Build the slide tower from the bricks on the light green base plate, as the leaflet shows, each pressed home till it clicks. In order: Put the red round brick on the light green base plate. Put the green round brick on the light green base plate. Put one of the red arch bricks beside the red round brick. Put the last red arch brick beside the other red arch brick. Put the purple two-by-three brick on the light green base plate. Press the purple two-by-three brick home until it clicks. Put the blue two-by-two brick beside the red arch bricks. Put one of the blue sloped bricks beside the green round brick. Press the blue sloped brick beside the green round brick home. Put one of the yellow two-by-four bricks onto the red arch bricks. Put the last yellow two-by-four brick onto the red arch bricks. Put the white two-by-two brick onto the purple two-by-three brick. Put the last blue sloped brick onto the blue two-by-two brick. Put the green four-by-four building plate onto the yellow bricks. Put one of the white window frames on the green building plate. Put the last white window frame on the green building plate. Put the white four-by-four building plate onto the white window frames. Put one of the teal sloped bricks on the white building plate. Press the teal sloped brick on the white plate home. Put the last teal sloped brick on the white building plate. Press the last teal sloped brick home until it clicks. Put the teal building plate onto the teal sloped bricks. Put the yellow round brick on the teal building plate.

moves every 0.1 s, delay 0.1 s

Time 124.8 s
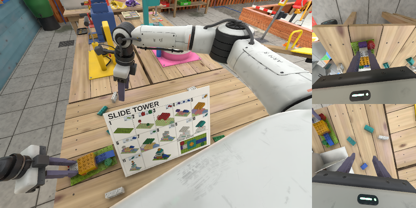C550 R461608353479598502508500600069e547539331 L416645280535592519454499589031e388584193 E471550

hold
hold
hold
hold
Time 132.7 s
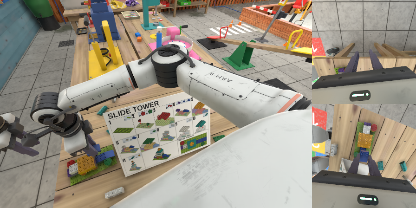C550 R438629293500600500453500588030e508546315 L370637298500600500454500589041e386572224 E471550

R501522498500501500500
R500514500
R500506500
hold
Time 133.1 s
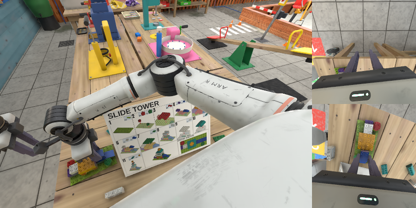C550 R438638292500600500454500589030e508552314 L370637298500600500454500589041e386572224 E471550

hold
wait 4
R501502502
R501504502
R501510501
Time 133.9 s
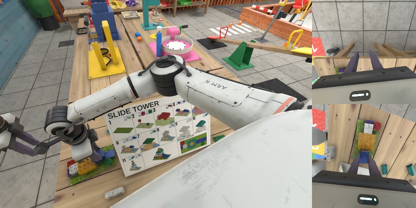C550 R439638293500600500454500589030e508552314 L370637298500600500454500589041e386572224 E471550

R501514500
R500512500
R498507499
R499504499
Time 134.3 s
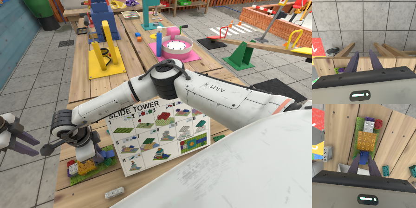C550 R439643293500600500454500589030e508555313 L370637298500600500454500589041e386572224 E471550

R500505500
R502511501
R503516500
R504516500
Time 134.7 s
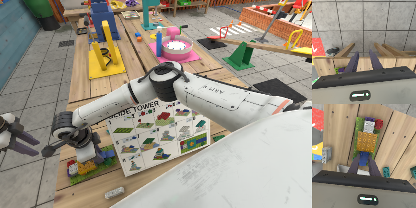C550 R438645293500600500454500589030e507556313 L370637298500600500454500589041e386572224 E471550

hold
R504514500
hold
R504513500
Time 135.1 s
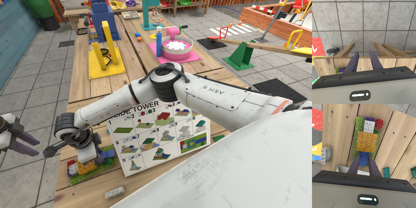C550 R438646293499600500454499589030e508556313 L370637298500600500454500589041e386572225 E471550

R502507500
R501502500500501499510
R501501500500501499507
hold
hold
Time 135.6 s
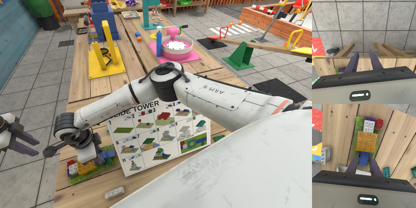C550 R439646293499600500455499589041e508556313 L370637298500600500454500589041e386572224 E471550

hold
hold
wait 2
R500489500
R500477499
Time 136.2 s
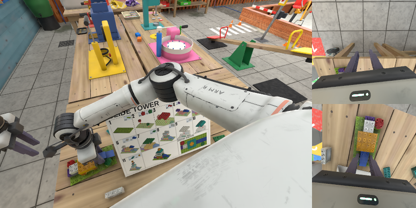C550 R439646292500600500455500589037e508556312 L370637298500600500454500589041e386572224 E471550

R502466489
R506459477499500500526
R513454474
R520452477
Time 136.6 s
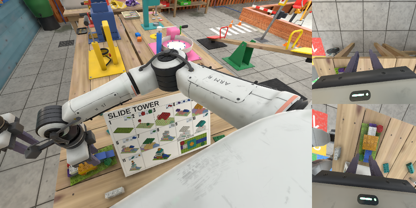C550 R441629286499600500455500589041e508549315 L370637298500600500454500589041e386572224 E471550

R527453482
R533454487500500499500
R538457492
R542460498
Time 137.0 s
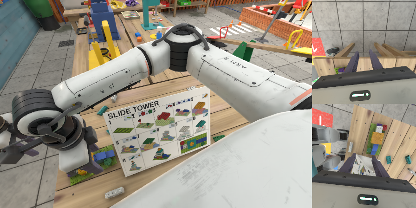C550 R453609279499600501455499589063e514537320 L370637298500600500454500589041e386572224 E471550

R546463504
R548466507499501499500
R549470510
R551474514500501499500
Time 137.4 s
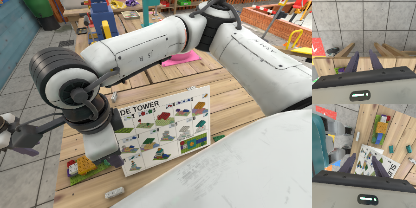C550 R473593281498600500455499590063e530528327 L370637298500600500454500589041e386572224 E471550

R552478517500501499500
R553481518499501498500
R554484520499502498500
R554487522
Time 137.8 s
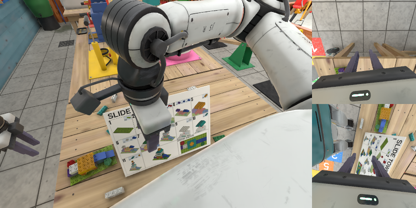C550 R496583288499600500457499590063e554525331 L370637298500600500454500589041e386572224 E471550

R555490523500502499500e570502485
R555493523
R554497523500502499500
R555501524
